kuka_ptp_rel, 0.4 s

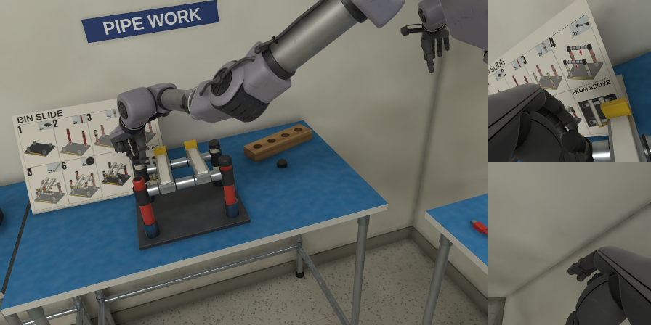R joints 26 0 90 153 85 -159, 606 -246 1098, -6 -19 -98, 86 -50 4, 96, tips 15 -12 123, 26 105 124, 5 106 125, -16 106 122, -40 102 103. L joints 22 44 47 40 -42 1, 482 718 1009, 1 0 -100, -87 -50 -1, 26, tips 15 -26 124, 22 -66 125, 5 -68 125, -12 -43 55, -28 -40 51. Torso joints 680. Base. Camera -523 570 1558, 84 -12 -53, -20 -98 -9

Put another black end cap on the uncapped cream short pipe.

L: PTP_REL {A1 -0.46, A2 0.26, A3 0.84, A4 -0.01, A5 -0.35, A6 0.56}
L: GRIP(28.6)
L: SET_thumb({thumb_x -1.9, thumb_y 23.1, thumb_z 6.0})
L: SET_index({index_x 1.0, index_y -12.9, index_z 3.2})
L: SET_middle({middle_x 0.0, middle_y -11.8, middle_z 3.9})
